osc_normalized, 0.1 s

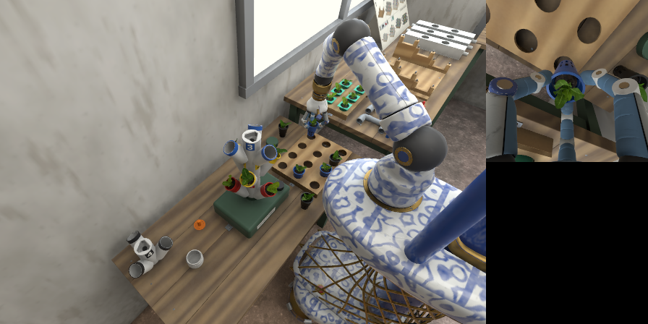R 470 -290 115, 0 1 -100, 100 9 0, 40, tips 0 -29 146, 24 14 146, -24 14 146. Base. Camera 72 613 980, 44 -47 -77, -75 -66 -3

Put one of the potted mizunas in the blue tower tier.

[0.011, 0.089, 0.123, 0.030, 0.020, 0.070, 0.64, 0.000, 0.000, 0.000, 0.000, 0.000, 0.000, 0.000, 0.000, 0.000, 0.000, 0.000, 0.000]
